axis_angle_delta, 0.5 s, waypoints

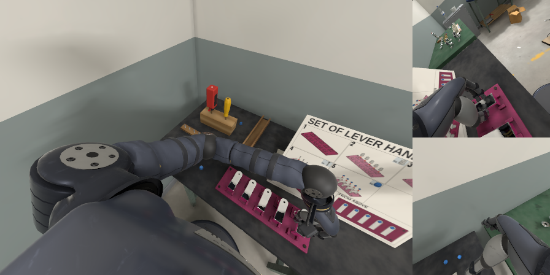R 617 -614 1127, 38 57 -73, 70 -69 -17, 96, tips 15 -12 123, 21 106 124, 4 106 125, -13 107 122, -28 104 102. L 331 -182 941, -2 10 -99, 1 99 10, 21, tips 15 -28 124, 23 -63 125, 6 -64 125, -10 -43 56, -22 -42 51. Base. Head 35 52. Camera 112 43 1458, 50 35 -79, 57 -82 0

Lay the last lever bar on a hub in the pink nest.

right position: 0.0 0.0 0.0; index: 0.0 0.0 0.0; ring: 0.0 0.0 0.0
left position: 0.1 0.4 -0.2; rotation: -1.00 0.04 0.00 6.6; gripper: 0.6; thumb: 0.2 -2.0 -0.6; index: -0.1 1.0 -0.3; middle: -0.1 1.0 -0.4; ring: 0.0 0.1 0.0; little: 0.0 0.0 0.0
base: 0.0 0.0 0.0
